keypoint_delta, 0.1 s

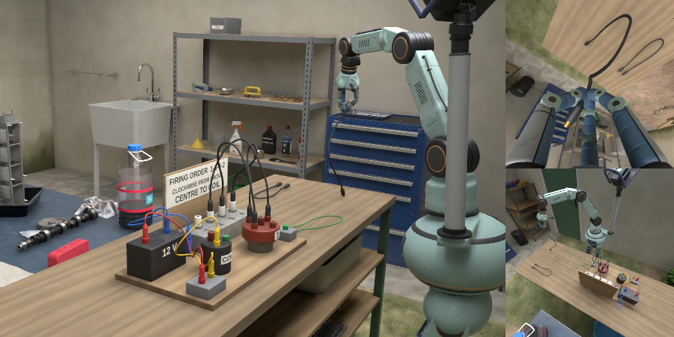R 375 266 2174, 1 96 28, -94 -9 34, 0, tips 0 -14 148, 5 2 149, -5 2 149. Base. Camera 1491, 1 24 97, 100 -3 0

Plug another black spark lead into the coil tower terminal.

R484467457538493513488498514t500521488i473486479m527485478 B500500500
